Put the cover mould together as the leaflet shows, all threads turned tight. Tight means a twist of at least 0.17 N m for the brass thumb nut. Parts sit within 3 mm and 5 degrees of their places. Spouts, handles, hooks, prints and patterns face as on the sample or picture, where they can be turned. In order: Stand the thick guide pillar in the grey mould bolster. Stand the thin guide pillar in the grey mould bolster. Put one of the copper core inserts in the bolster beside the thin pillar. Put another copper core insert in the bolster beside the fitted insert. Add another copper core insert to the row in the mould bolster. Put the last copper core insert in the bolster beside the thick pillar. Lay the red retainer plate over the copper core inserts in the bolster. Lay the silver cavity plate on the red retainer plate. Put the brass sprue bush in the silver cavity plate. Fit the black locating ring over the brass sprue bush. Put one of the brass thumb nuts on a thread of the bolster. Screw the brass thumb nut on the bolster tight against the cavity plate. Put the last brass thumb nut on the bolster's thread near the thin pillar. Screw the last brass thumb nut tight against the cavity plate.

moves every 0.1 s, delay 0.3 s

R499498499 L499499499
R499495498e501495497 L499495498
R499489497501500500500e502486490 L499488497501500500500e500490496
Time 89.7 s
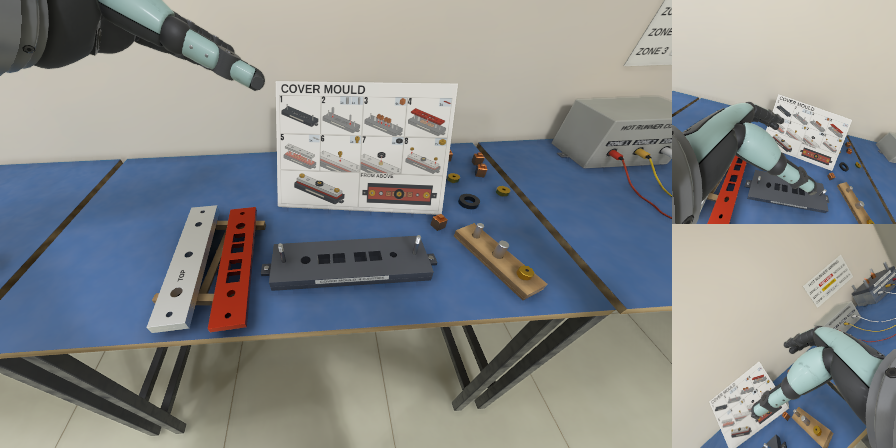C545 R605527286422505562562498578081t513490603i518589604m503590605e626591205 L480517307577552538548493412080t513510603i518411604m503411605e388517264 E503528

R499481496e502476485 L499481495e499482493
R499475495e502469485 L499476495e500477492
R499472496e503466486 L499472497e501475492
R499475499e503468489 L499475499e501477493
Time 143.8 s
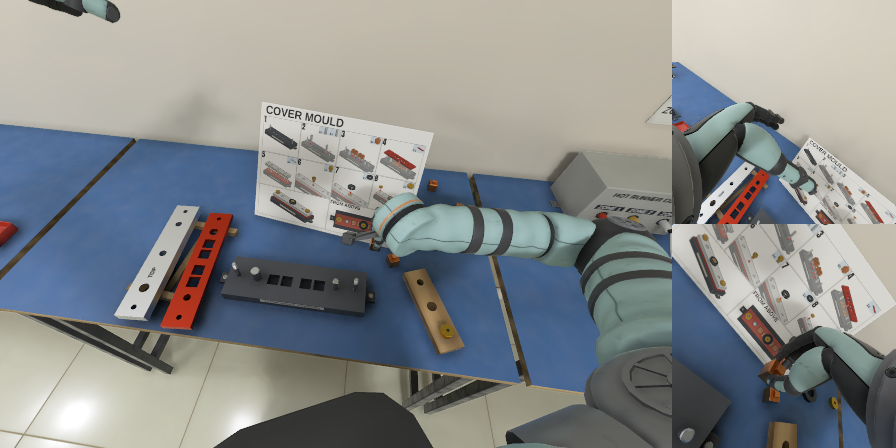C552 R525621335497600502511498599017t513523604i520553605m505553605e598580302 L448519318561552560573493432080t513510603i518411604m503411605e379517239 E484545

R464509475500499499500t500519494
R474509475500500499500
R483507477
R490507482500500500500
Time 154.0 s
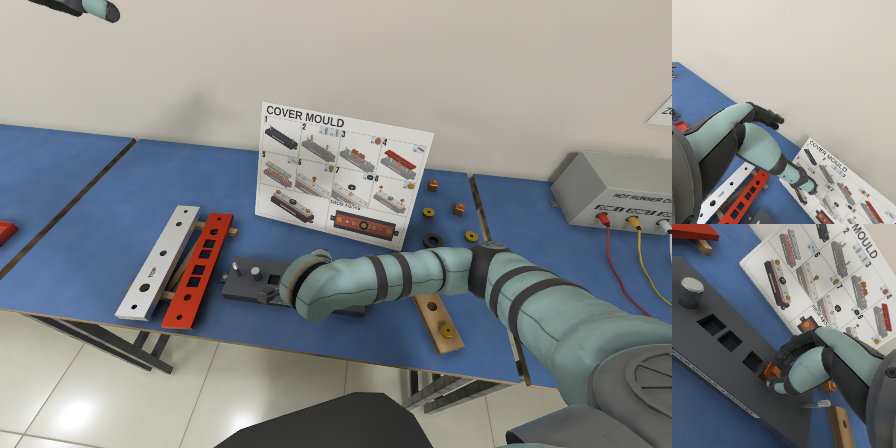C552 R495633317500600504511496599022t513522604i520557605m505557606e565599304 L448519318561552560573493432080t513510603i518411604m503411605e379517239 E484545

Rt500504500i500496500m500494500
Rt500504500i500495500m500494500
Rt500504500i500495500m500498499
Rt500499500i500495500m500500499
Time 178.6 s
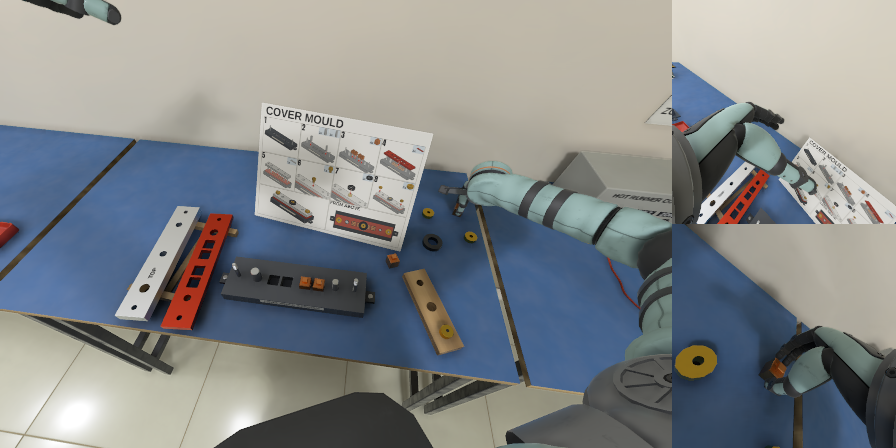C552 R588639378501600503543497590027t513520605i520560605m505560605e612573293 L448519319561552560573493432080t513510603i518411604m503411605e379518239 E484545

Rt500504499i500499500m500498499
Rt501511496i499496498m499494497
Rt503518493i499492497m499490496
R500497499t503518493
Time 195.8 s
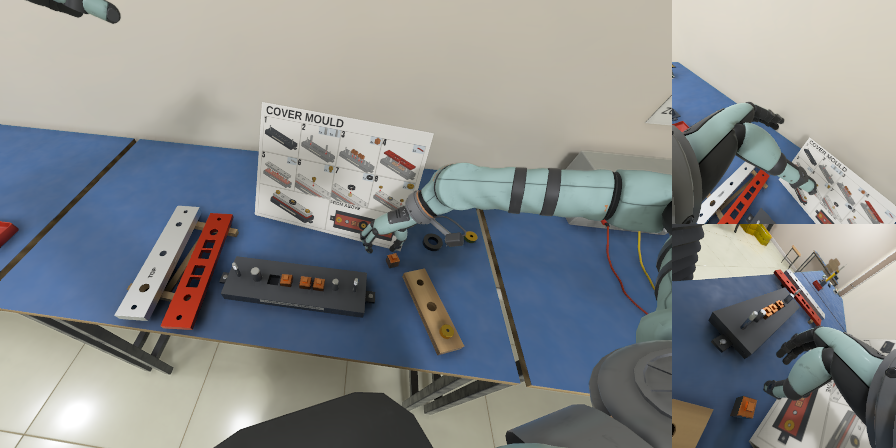C552 R529626334497600500400497499036t512515604i520564605m505564606e611557299 L448519318561552560573493432080t513510603i518411604m503411605e379517239 E484545

R510503502500491500500
hold
R501499499500499500500
R500499499
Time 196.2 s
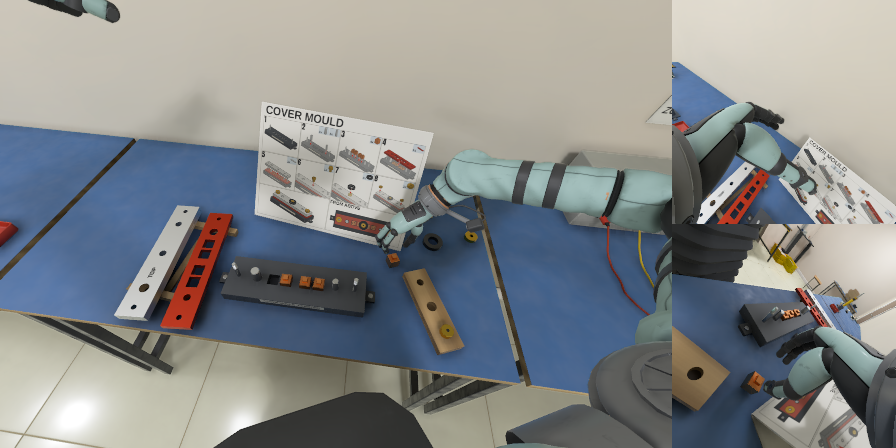C552 R537627335496600499403496474036t512515604i520564605m505564606e611558298 L448519318561552560573493432080t513510603i518411604m503411605e379517239 E484545

hold
hold
hold
R499499499
hold
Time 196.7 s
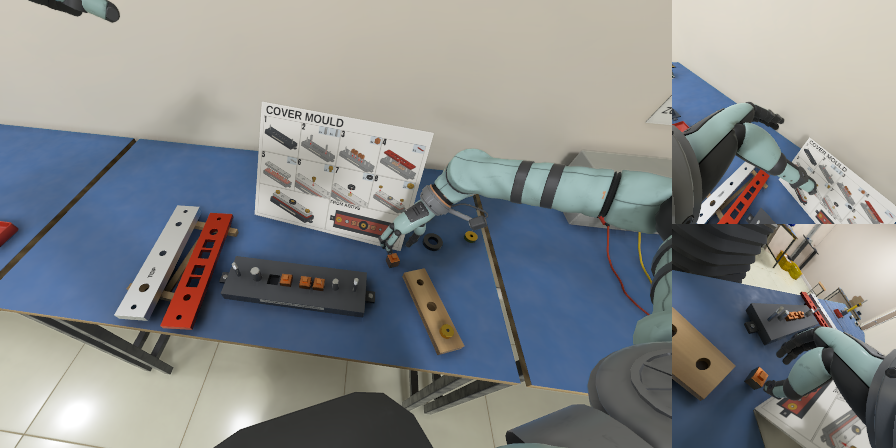C552 R538628336496600499404496471036t512515604i520564605m505564606e610559299 L448519318561552560573493432080t513510603i518411604m503411605e379517239 E484545

hold
R499504498
R499511498
R499517499
R499519499500501499500
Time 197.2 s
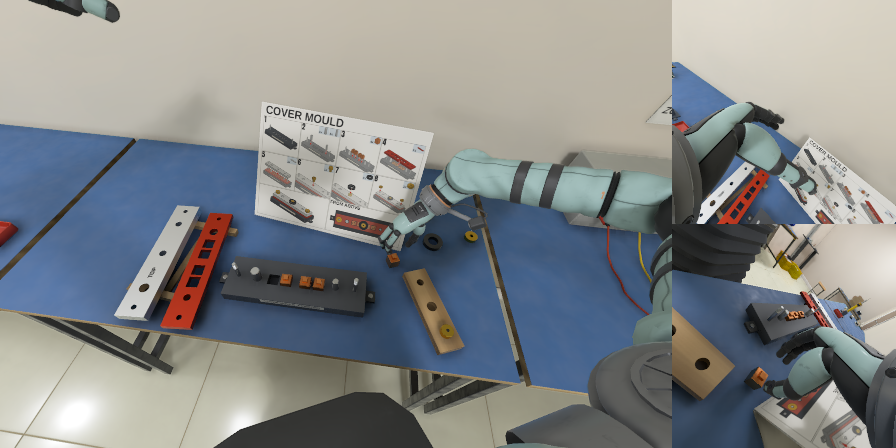C552 R538628336496600499404496471036t512515604i520564605m505564606e610559299 L448519318561552560573493432080t513510603i518411604m503411605e379517239 E484545

R499517499
R500512498
R500506499
hold
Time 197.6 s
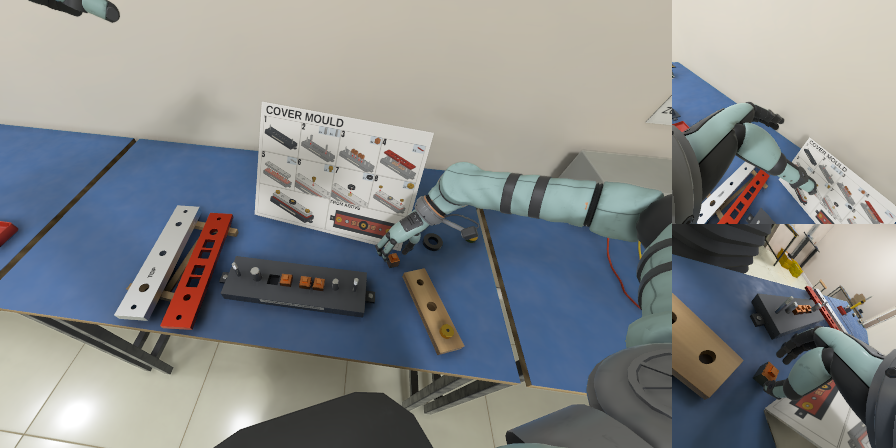C552 R538635336497600499404497471036t512515604i520564605m505564606e609564299 L448519318561552560573493432080t513510603i518411604m503411605e379517239 E484545

hold
Rt500503500i500498500m500497500
Rt500505500i500495500m500494500
hold
Rt500504500i500495500m500494500
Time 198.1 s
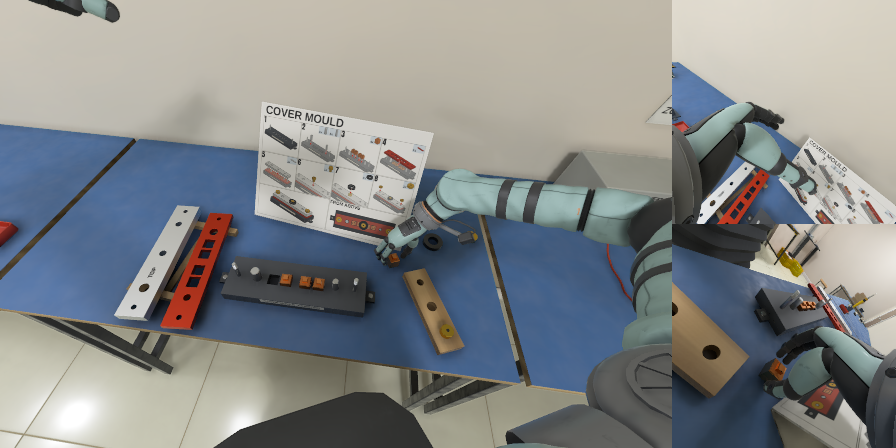C552 R538639336497600499404497471036t512515604i520564605m505564606e608566299 L448519318561552560573493432080t513510603i518411604m503411605e379517239 E484545

Rt500504500i500496500m500494500
Ri500496500m500494499
Rt500504500i500496500m500500499
Rt500499500i500496500
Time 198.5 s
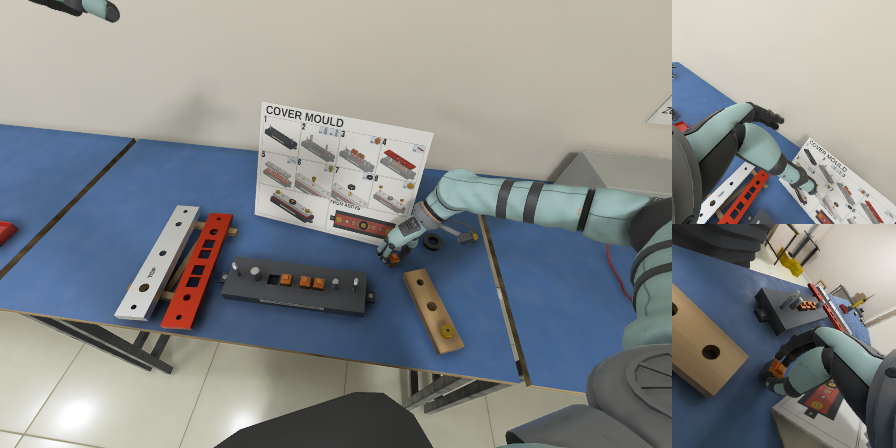C552 R538639336497600499404497471024t513521604i520558605m505557606e608566299 L448519318561552560573493432080t513510603i518411604m503411605e379517239 E484545

Rt500501500i499500500m500499500
Rt501508498i499497499m500494499
Rt502516496i499494498m500491498
Rt502519494i499491497m500490496
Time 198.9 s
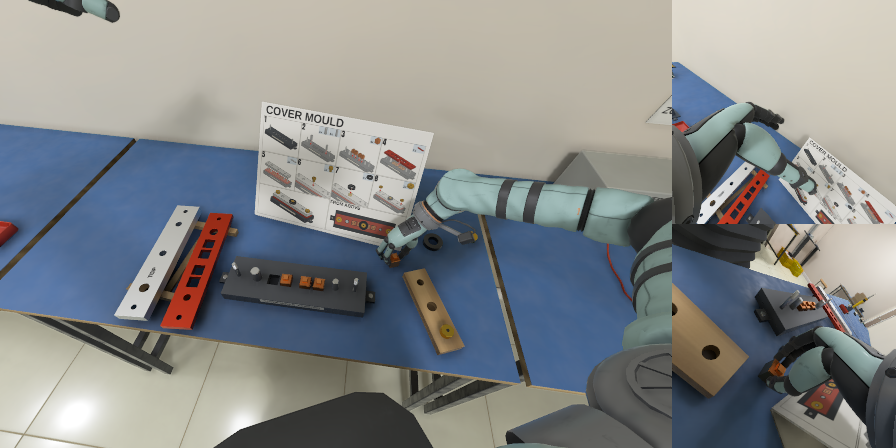C552 R538639336497600499404497471021t512521605i520555606m505556605e608566299 L448519318561552560573493432080t513510603i518411604m503411605e379517239 E484545

R500498499
R500493499t501519494i499491497m499490496
R500488499
R500483499
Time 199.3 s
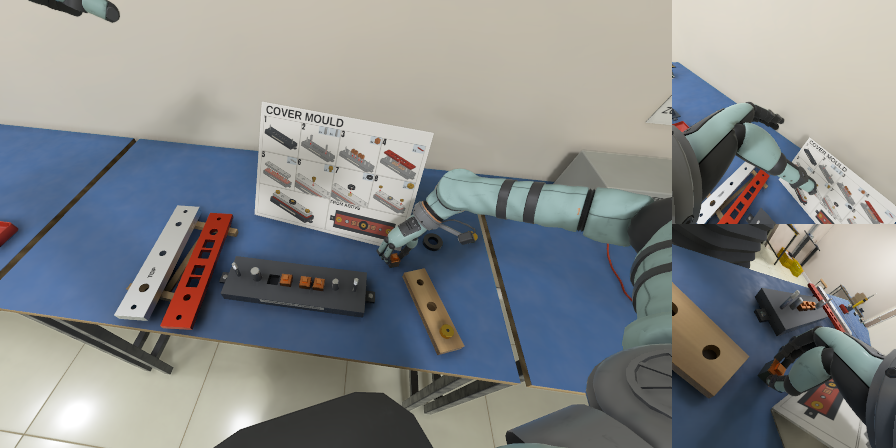C552 R538639336497600499404497471018t513523604i520554605m506554605e608566299 L448519318561552560573493432080t513510603i518411604m503411605e379517239 E484545

R499480499
R499481498
R500484499
R500490499
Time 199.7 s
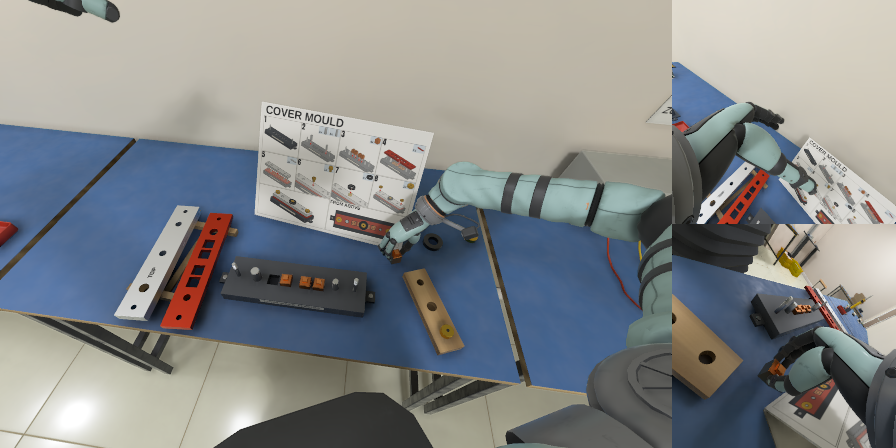C552 R538635336497600499404497472018t513523604i520554605m505553605e609564299 L448519318561552560573493432080t513510603i518411604m503411605e379517239 E484545

R500496499
hold
hold
R498492499
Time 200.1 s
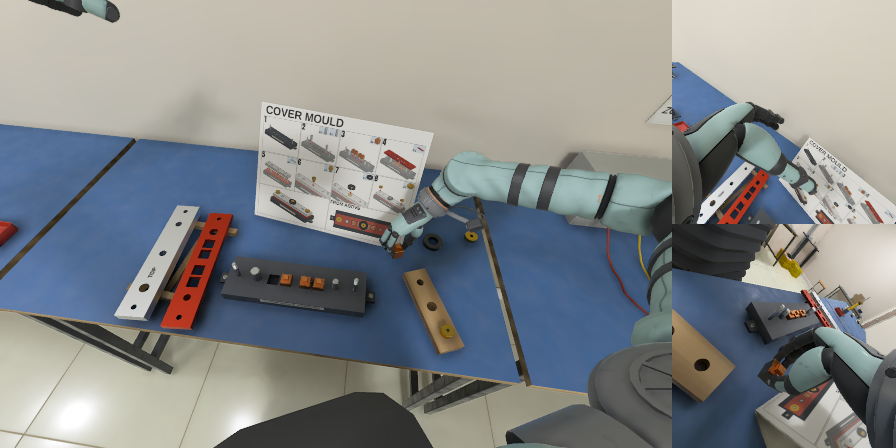C552 R538629336497600499404497471018t513523604i520554605m505553605e610560299 L448519318561552560573493432080t513510603i518411604m503411605e379517239 E484545

R495486498500503500500
R488483496500509500500
R481482494500514500500e500486502
R477485493500517500500
R477489494501518500500
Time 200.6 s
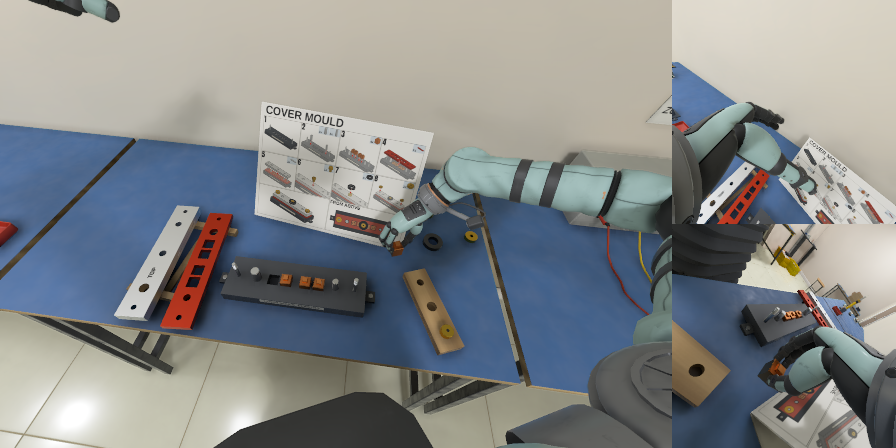C552 R536625335497600499403497475018t513523604i520554605m505553605e610559299 L448519318561552560573493432080t513510603i518411604m503411605e379517239 E484545

R478492494500518500500
R478494494500518500500
R478495494500518500500
R478496493500518500500
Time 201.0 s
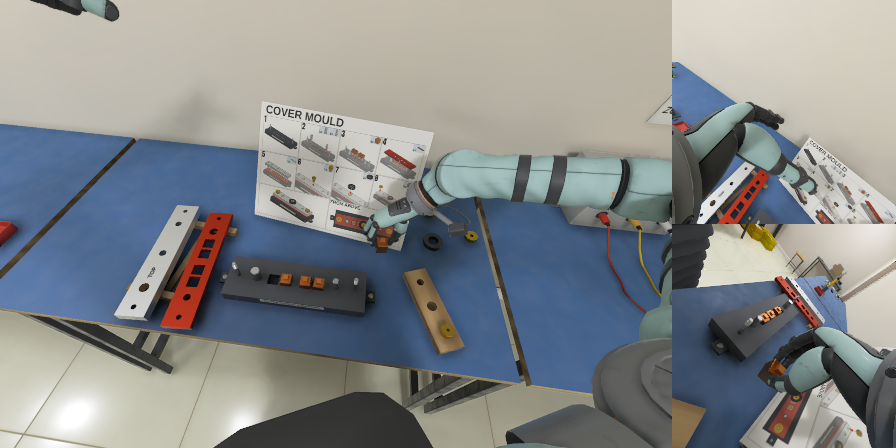C552 R526620333498600500400498501018t512523604i520554605m505553605e610553300 L448518318561552560573493432080t513510603i518411604m503411605e379517239 E484545

R479497494500518500500
R480497495500518500500
R480497495501518500500
R480498494501518500500
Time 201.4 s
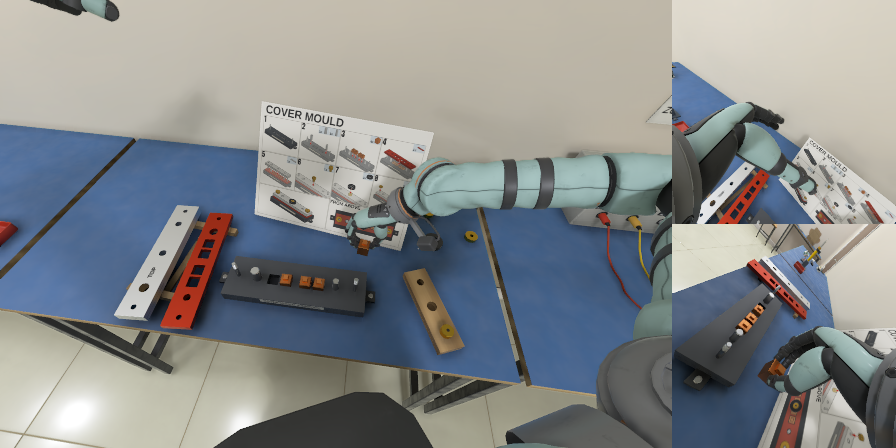C552 R517619331498600501404498528018t512523604i520554605m505553605e607552303 L448518318561552560573493432080t513510603i518411604m503411605e379517239 E484545

R480498494500519500500
R480498495500519501500
R480498495501518501500
R480498494500518500500
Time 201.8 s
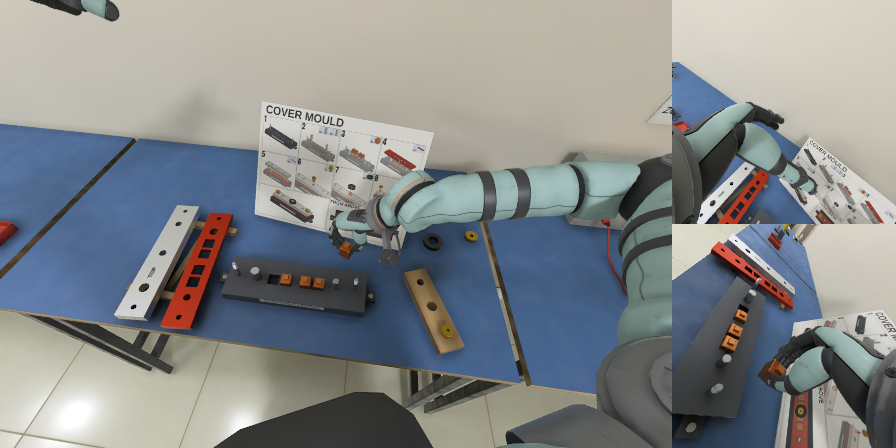C552 R508619329499600502415498553018t512523604i520554605m505553605e601557307 L448518318561552560573493432080t513510603i518411604m503411605e379517239 E484545

R480498494500518500500
R480499494500518500500
R480499494500519500500
R480499495501519500500
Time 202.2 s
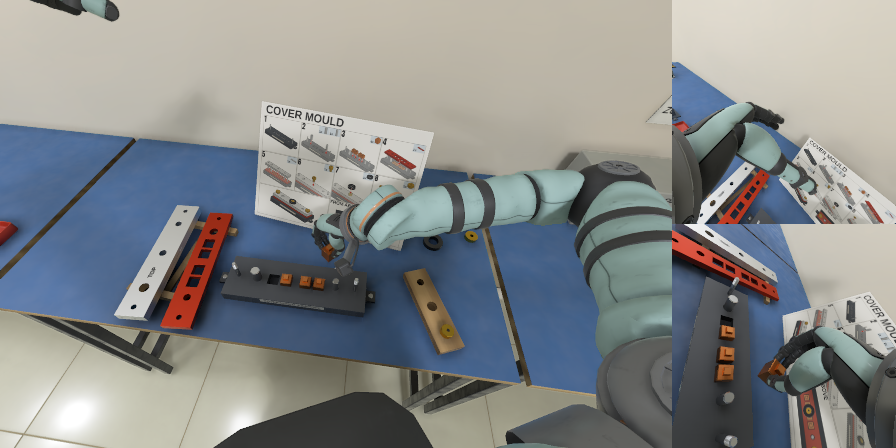C552 R499619327498600502434498575018t512523604i520554605m505553605e591564312 L448518318561552560573493432080t513510603i518411604m503411605e379517239 E484545

R480500494501518500500
R479501494500518500500
R479502494500518500500
R478503494500518500500
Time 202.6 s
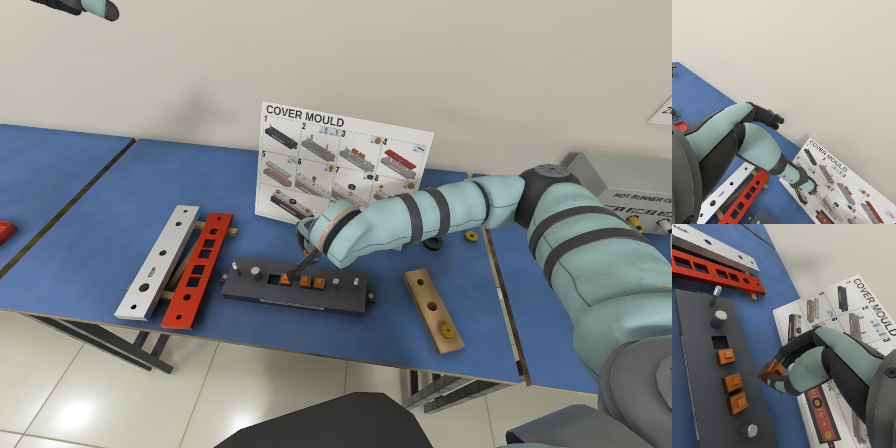C552 R489619324499600503458497591018t512523604i520554605m505553605e576570317 L448518318561552560573493432080t513510603i518411604m503411605e379517239 E484545

R478505494500518500500
R478507494501517500500
R479513494501516500500
R482518495500514500500
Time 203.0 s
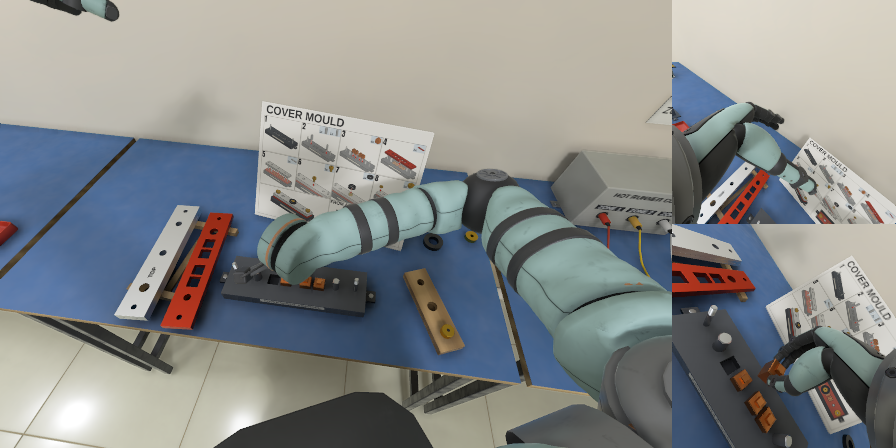C552 R480621322500600502484498599018t512523604i520554605m505553605e558574318 L448518318561552560573493432080t513510603i518411604m503411605e379517239 E484545

R489516496500509500500
R497512498
R500506499500501501500
hold
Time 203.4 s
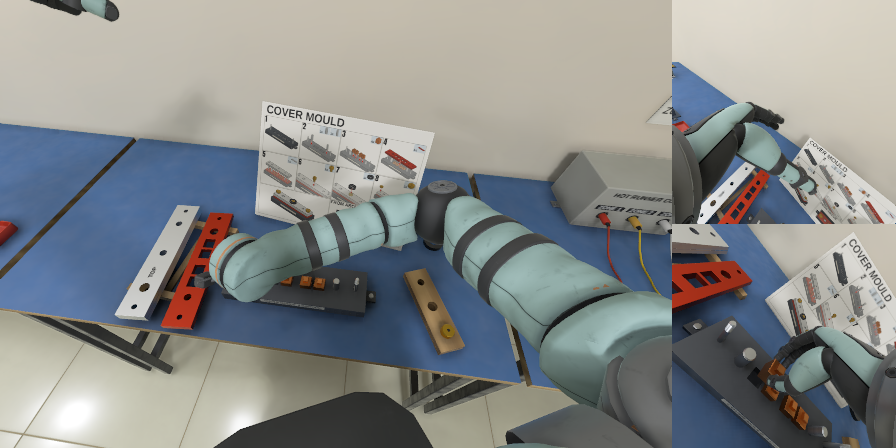C552 R471628320501600502507498600018t512523604i520554605m505553605e542577315 L448518318561552560573493432080t513510603i518411604m503411605e380517239 E484545

Rt502519494i499492498
hold
hold
hold
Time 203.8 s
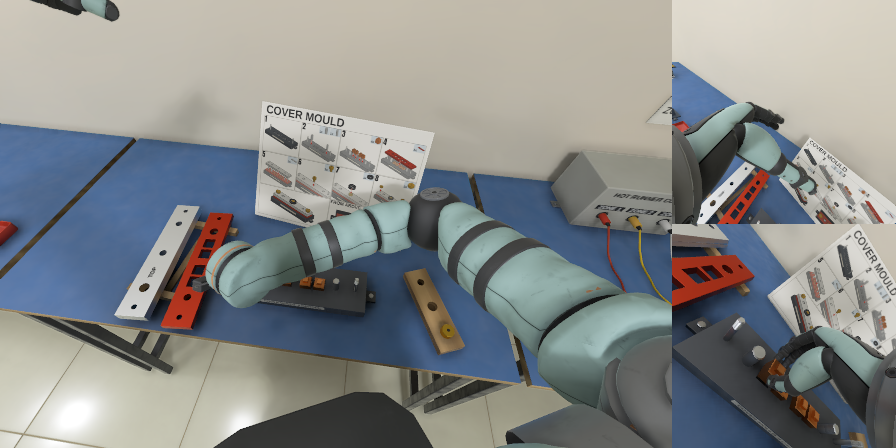C552 R470631320501600502509498600018t512523604i520554605m505553605e539580314 L448518318561552560573493432080t513510603i518411604m503411605e379517239 E484545

R502498499
R503498499
hold
hold
hold
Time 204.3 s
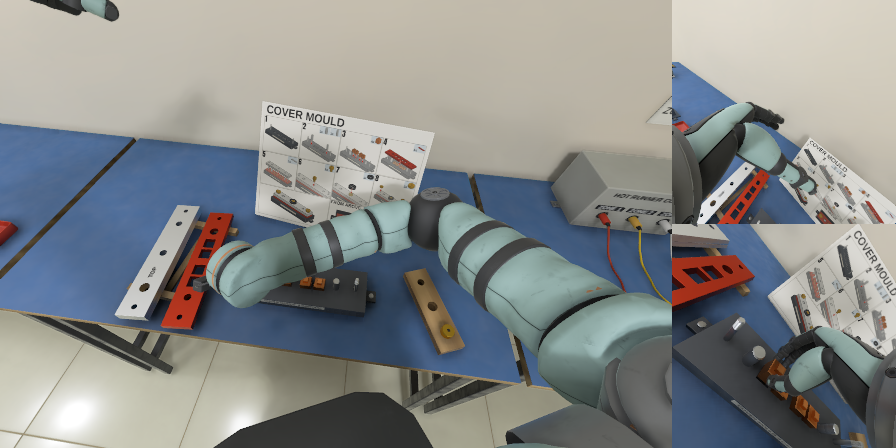C552 R470631320501600502509498600018t512523604i520554605m505553605e540580314 L448518318561552560573493432080t513510603i518411604m503411605e380517239 E484545

R501499499500500501500
R501500499500501502500
R501501499
R501502499
R501503499
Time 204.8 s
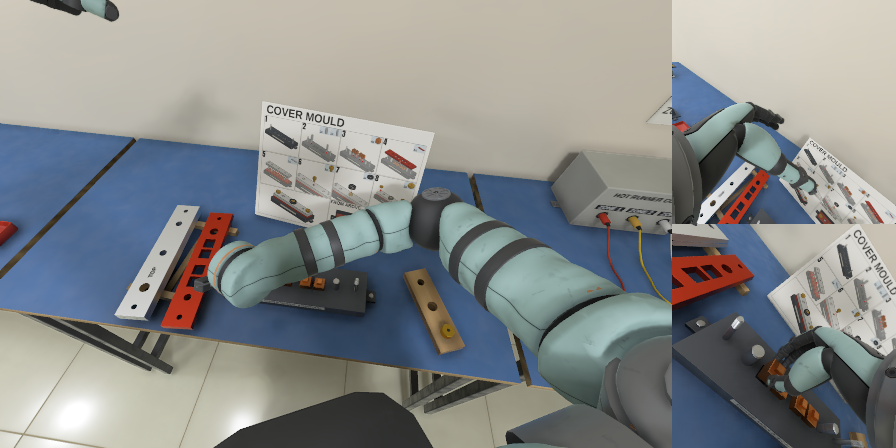C552 R471631320500600502509498600018t512523604i520554605m505553605e540580314 L448518318561552560573493432080t513510603i518411604m503411605e380517239 E484545

R501503499
hold
hold
R501504500t503522492i498490497m499488494
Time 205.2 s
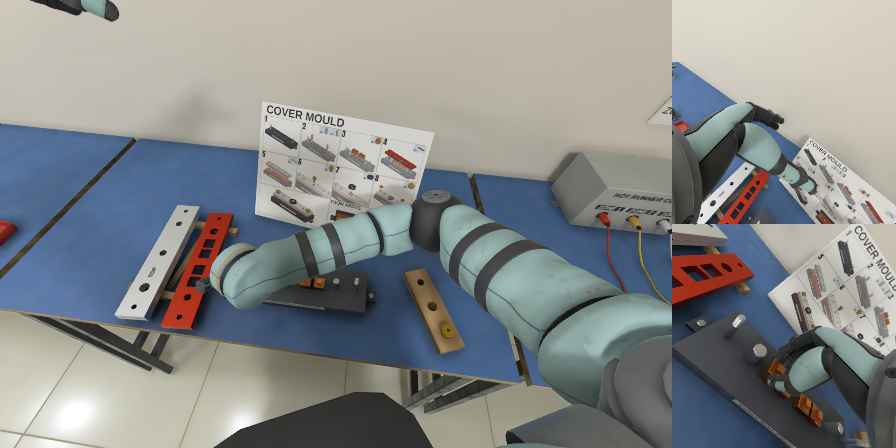C552 R470633320499600502510498599018t512523604i520554605m505553605e540581314 L448518318561552560573493432080t513510603i518411604m503411605e379517239 E484545

R501506499t505531486i497486495m499483492
R502508498t505533485i498485495m499483492
R502509499
R502510499i498485494
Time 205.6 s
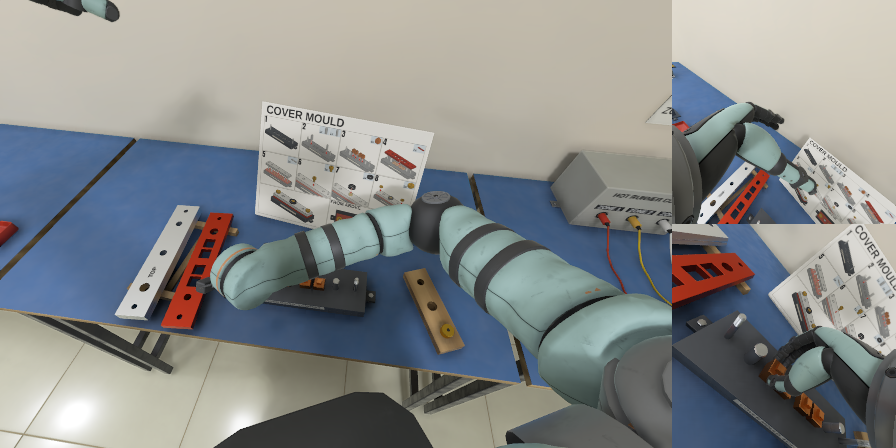C552 R470633320499600502510498599017t512523604i520554605m505553605e540581314 L448518318561552560573493432080t513510603i518411604m503411605e379517240 E484545

R502511499
R502511499
hold
hold
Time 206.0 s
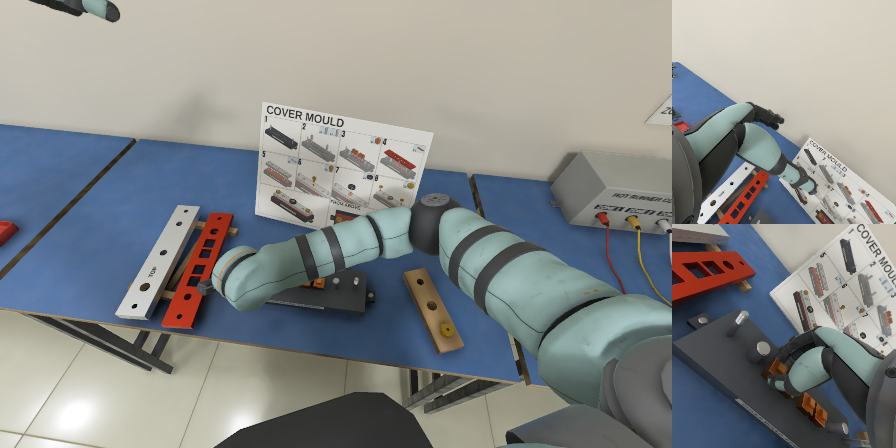C552 R470634320499600503510497599016t513524604i520554605m504553605e540582314 L448518319561552560573493432080t513510603i518411604m503411605e379518240 E484545

hold
R502510499
R502512499
R502513499
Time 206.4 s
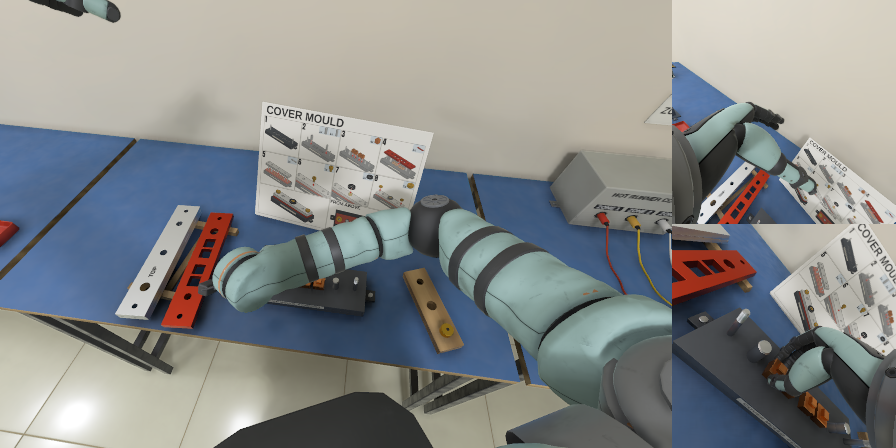C552 R470635321499600503510497599016t513524604i519554605m504553604e540582314 L448519319561552560573493432080t513510603i518411604m503411605e379518240 E484545

R502513499
hold
hold
R502508500t504530486m501485493
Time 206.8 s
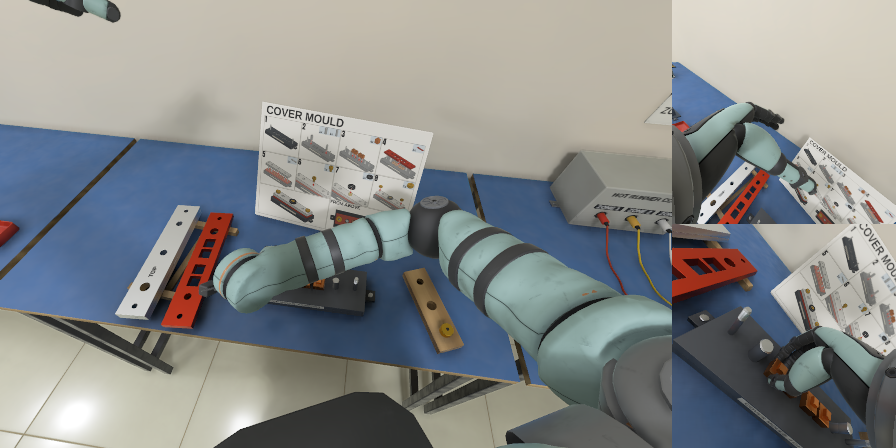C552 R470636321499600503510497599016t513524604i519554605m504553604e540583314 L448518319561552560573493432080t513510603i518411604m503411605e379518240 E484545

R502504500t503529487i499486495m501485494
R501501500t503528488m500486494
R500499499t502522492i499490497m499490496
R500499499t500508498i499497499m499496499
Rt499500500i499501500m500501500
